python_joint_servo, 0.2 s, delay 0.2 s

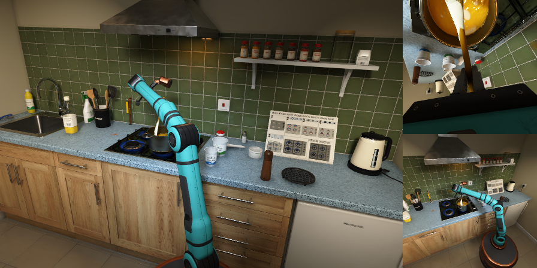R joints -72 12 66 -43 104 88, 412 599 289, 60 -30 -74, 44 90 0, 13. Base. Camera -687 -526 720, 75 56 -36, 60 -80 3
arm.servo_j([-1.255, 0.211, 1.153, -0.753, 1.818, 1.534])
arm.gripper.move(0.013)
base.move(0.000, 0.000, 0.000)

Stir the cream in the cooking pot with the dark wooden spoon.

arm.servo_j([-1.215, 0.227, 1.164, -0.891, 1.720, 1.566])
arm.gripper.move(0.000)
